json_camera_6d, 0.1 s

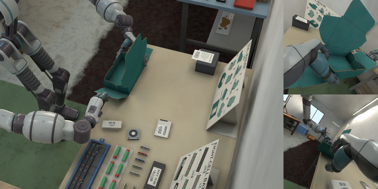R -206 59 1809, 25 3 97, 25 -97 -4, 55, tips 21 20 153, 30 96 154, 6 94 154. L -78 -202 2036, -33 94 -8, -91 -29 30, 96, tips 21 9 152, 30 -52 80, 12 -163 146. Base. Camera 2352, -3 -61 -79
{"right": {"position": [-0.206, 0.059, 1.809], "rotation": [-0.933, -0.254, 0.253, 0.253, -0.967, -0.039], "gripper": 0.055, "thumb": [0.021, 0.020, 0.153], "index": [0.030, 0.096, 0.154], "middle": [0.006, 0.094, 0.154]}, "left": {"position": [-0.078, -0.202, 2.036], "rotation": [-0.263, -0.173, -0.949, -0.908, -0.288, 0.304], "gripper": 0.096, "thumb": [0.021, 0.009, 0.152], "index": [0.030, -0.052, 0.080], "middle": [0.012, -0.163, 0.146]}, "base": [0.000, 0.000, 0.000]}

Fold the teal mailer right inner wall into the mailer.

{"right": {"position": [-0.206, 0.060, 1.819], "rotation": [-0.935, -0.255, 0.246, 0.254, -0.966, -0.037], "gripper": 0.055, "thumb": [0.021, 0.020, 0.153], "index": [0.030, 0.096, 0.154], "middle": [0.006, 0.096, 0.155]}, "left": {"position": [-0.080, -0.200, 2.036], "rotation": [-0.262, -0.176, -0.949, -0.907, -0.291, 0.304], "gripper": 0.081, "thumb": [0.022, 0.007, 0.153], "index": [0.030, -0.052, 0.080], "middle": [0.012, -0.159, 0.148]}, "base": [0.000, 0.000, 0.000]}
